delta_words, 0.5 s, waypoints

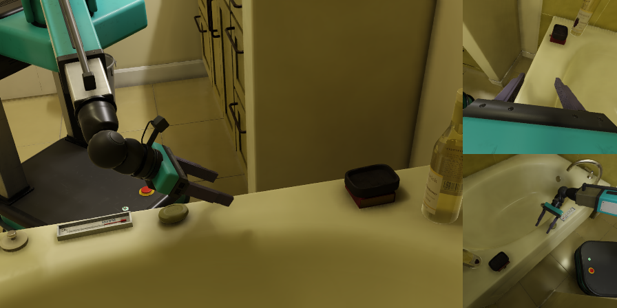R -60 743 952, 74 60 29, 37 -1 -93, 82. Camera 814, -2 57 82, 100 4 0

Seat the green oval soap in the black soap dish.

R left 113 down 10 near 14 ccw 2 tipleft 1
